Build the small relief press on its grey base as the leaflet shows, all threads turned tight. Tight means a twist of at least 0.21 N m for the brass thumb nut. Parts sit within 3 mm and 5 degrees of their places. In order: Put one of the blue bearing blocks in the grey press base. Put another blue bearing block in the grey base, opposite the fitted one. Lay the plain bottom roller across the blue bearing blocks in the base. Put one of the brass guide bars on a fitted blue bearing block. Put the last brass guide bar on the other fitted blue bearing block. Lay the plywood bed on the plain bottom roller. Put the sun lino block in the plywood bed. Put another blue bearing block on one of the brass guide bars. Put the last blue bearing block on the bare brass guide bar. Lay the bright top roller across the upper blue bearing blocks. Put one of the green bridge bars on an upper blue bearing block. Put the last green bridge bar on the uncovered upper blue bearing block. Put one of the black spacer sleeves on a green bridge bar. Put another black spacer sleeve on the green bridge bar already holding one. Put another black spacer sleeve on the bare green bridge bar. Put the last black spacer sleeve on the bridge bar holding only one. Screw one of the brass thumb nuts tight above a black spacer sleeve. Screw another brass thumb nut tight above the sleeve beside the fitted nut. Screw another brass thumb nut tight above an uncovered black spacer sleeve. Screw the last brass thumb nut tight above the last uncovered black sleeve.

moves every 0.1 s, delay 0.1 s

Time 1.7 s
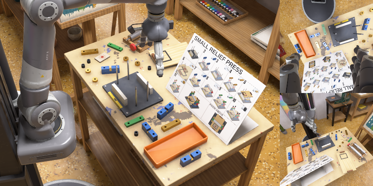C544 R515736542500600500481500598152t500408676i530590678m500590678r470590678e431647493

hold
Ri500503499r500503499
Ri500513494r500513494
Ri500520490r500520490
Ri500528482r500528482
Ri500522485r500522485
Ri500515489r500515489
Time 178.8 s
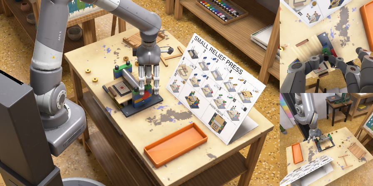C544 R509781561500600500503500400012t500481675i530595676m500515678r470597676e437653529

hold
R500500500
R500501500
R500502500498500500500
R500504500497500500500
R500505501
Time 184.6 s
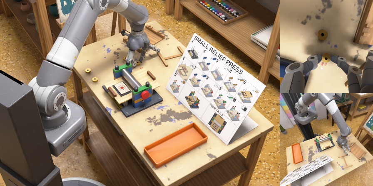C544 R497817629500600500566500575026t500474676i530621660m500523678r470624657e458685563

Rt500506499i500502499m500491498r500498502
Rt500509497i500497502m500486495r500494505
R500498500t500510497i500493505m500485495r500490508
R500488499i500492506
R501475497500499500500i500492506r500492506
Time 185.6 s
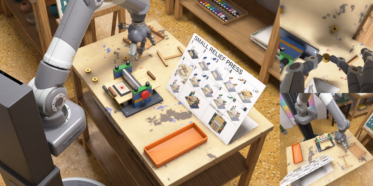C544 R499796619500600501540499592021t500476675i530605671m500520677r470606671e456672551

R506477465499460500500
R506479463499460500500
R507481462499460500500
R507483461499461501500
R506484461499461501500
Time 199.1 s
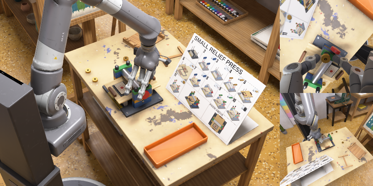C544 R509785561500600500469500405036t500469676i530623659m500529678r470624657e441653527

R501500500500448500500
R501500500500449500500
R501500500500450500500
R501500500501450500500
R500500501501450500500
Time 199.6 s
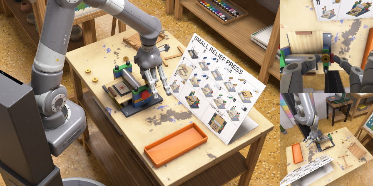C544 R509785561500600500564500423036t500469676i530623659m500529678r470624657e444652523

R500499500500451500500
R500499501500451500500
R500500501500451500500
R500500500500451500500
R500500500500451500500
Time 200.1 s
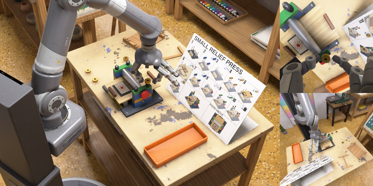C544 R509785561500600500600500509036t500469676i530623659m500529678r470624657e446652519

R500500501500451500500
R500500501500451500500
R500500500500451500500
R499500500500451500500
R499500500500451500500
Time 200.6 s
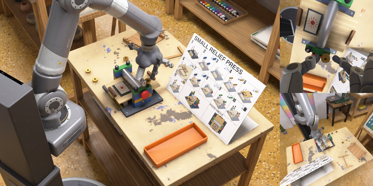C544 R509785562500600500549500587036t500469676i530623659m500529678r470624657e449652516

R499500501500451500500
R499500500500451500500
R500500500500451500500
R500500500500451500500
R499500500500451500500t500503500i500502498m500496500
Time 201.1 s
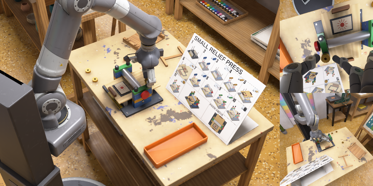C544 R509785562500600500456500590036t500469676i530623659m500529678r470624657e451652513

R499500499500451500500t500505500m500494500e506500491
R500500499500451500500
R500500499500451500500t500505500m500495500
R499500499500451500500t500501500m500497499
R499500499500474500500t500504499i500501499m500493498r500498502
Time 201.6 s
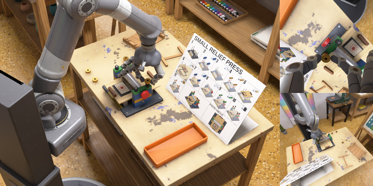C544 R508785561500600500401500515025t500474676i530622660m500522678r470624657e454652508

R500500500500515500500t500507498i500497502m500489496r500495504
R500500502500542500500t500510497i500493505m500486495r500493506
R500500502500550500500i500492506r500492506
R501500501500550500500t500510497i500495504r500492506
R501500501500549500500t500509497i500498501m500489496r500492506
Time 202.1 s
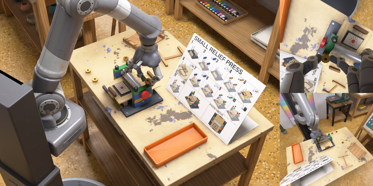C544 R509785562500600500431500573021t500475676i530609670m500519677r470616664e452652511

R501499501500549500500t500508498m500490497r500492505
R501499501500550500500i500499500r500492505
R501500500500550500500t500507498i500495503m500491497r500492505
R501500500500549500500i500493504m500492498r500492504
R501500500500549500500t500506498i500493504m500493498r500492504
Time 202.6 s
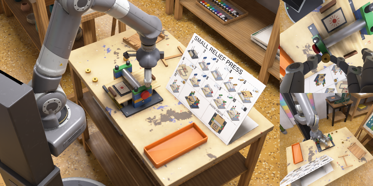C544 R509785562500600500521500598021t500475676i530605672m500519677r470604671e450652515

R501500500500549500500r500493504
R501500500500549500500i500496502m500494498
R501500500500550500500t500505498i500498501m500495498r500497502
R501500500500550500500i500499500r500500501
R500500500500549500500r500502499
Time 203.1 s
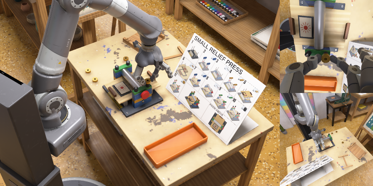C544 R509785562500600500593500538022t500474676i530600674m500519678r470598675e448652518

R500500499500549500500t500506498m500494498
R500500499500549500500t500508497i500498501m500491497r500499500
R500500499500549500500i500497501m500490497r500497501
R500500499500549500500t500508498i500496502
R500500500500549500500t500508498r500497501
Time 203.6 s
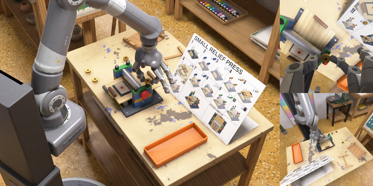C544 R509785561500600500584500446021t500475675i530597675m500519677r470597675e445652522

R500500500500550500500i500498501r500498501
R499500500500550500500
R499500500500551500500
R499500500500551500500t500506498m500492497e496501505
R499500500500551500500t500505499m500493498
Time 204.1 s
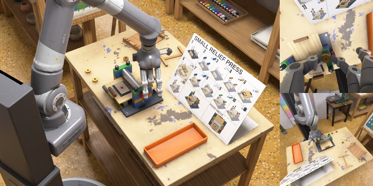C544 R509785561500600500501500400021t500475676i530595676m500520678r470595676e442653525

R499500500500552500500i500501499m500494498r500501500
R499500500500552500500i500503499r500503499
R499500500500552500500t500503499i500502499m500496499r500502499
R499500501500552500500t500501500i500499500m500499500r500499500
R499500501500547500500t500499500i500498501m500501500
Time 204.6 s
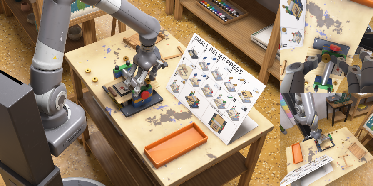C544 R508785561500600500415500447023t500475676i530597675m500520678r470597675e438654530

R500500500500527500500t500498500m500502500
Rt500496500m500504500
Rt500495500i500503499m500507500r500503499
R500500500500500500500i500516491r500516491
Rt500498500i500519489r500520489
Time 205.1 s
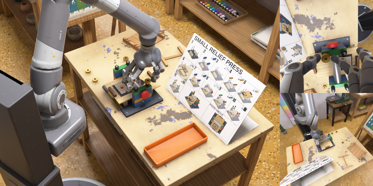C544 R508785561500600500405500469034t500470676i530600674m500527678r470599674e437654532

Ri500521486r500520488
R500500500500494500500i500515489r500515489
R500500499500475500500i500510492r500509492
R501500499500456500500r500505495
R501500499500449500500i500503497r500503497
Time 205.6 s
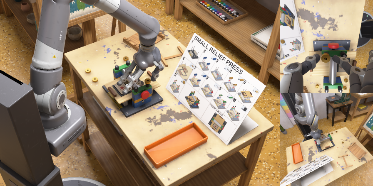C544 R508785561500600500423500437036t500469676i530623659m500528678r470619662e439653530

R501500500500448500500r500503497
R500500500500448500500
R501499499500449500500r500503497
R501500499500449500500
R501500500500448500500r500505496
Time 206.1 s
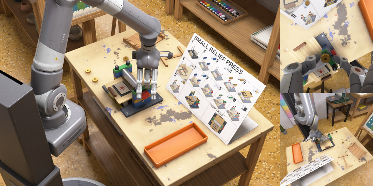C544 R509785561500600500513500401036t500469676i530624657m500528678r470616665e442653525

R500500501500448500500
R500500501500449500500
R501500500500450500500r500505496
R501499500500450500500r500505496
R500499501500450501500
